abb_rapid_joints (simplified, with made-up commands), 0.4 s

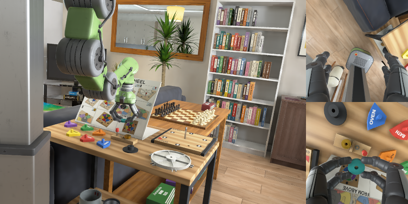R joints 16 -14 59 60 132 132 35, 473 -308 79, 0 1 -100, 16 99 1, 18, tips 19 -18 130, 18 16 130, -18 15 130, -18 -18 130. L joints 4 -42 91 67 112 157 -141, 409 222 190, 0 0 -100, 37 -93 0, 126, tips 18 74 147, 18 -74 147, -18 -74 147, -18 74 147. Torso joints 760. Base. Camera -670 -316 422, 97 -10 -20, -9 -99 9
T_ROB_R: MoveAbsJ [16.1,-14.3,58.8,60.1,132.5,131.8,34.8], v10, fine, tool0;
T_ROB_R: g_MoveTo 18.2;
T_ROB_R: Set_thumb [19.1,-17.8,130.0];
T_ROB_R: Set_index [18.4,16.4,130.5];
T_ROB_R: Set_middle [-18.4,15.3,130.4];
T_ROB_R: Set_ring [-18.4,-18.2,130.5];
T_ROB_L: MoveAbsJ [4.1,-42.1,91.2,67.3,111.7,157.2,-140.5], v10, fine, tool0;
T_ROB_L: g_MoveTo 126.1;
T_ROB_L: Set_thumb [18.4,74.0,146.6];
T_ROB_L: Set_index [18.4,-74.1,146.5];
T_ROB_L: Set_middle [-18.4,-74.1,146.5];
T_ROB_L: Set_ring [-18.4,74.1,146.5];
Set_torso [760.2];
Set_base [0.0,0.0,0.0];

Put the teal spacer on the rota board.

T_ROB_R: MoveAbsJ [32.3,-7.7,55.9,55.5,132.8,130.5,30.4], v300, fine, tool0;
T_ROB_R: g_MoveTo 3.7;
T_ROB_R: Set_thumb [18.5,-9.7,124.6];
T_ROB_R: Set_index [18.4,0.6,121.4];
T_ROB_R: Set_middle [-18.4,0.8,121.7];
T_ROB_R: Set_ring [-18.4,-1.4,121.5];
T_ROB_L: MoveAbsJ [4.1,-42.0,91.2,67.3,111.6,157.2,-140.5], v10, fine, tool0;
Set_base [-0.1,-0.1,0.0];
